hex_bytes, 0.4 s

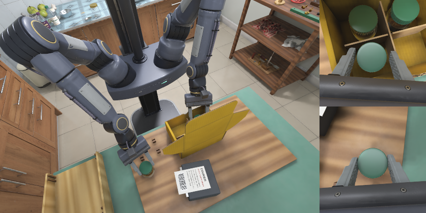R -135 645 162, 32 83 -45, -82 0 -58, 50. L 104 640 364, 3 83 -55, -100 0 -5, 60. Base. Camera 719, -10 82 57, 99 12 0

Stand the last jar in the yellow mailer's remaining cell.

8288047AD800800800A238348007B280080080067D800800800
